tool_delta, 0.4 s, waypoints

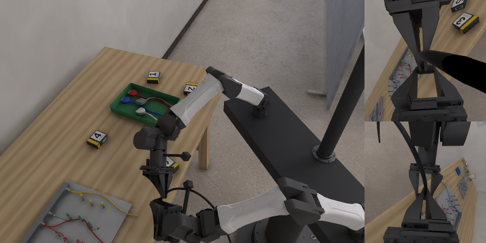R -96 920 529, -7 58 -81, -73 -58 -36, 6. L -121 958 519, -68 49 55, 72 60 36, 39. Camera 1096, -3 73 68, 100 4 0

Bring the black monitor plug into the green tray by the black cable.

R500500500500500500494 L500500500500500500490
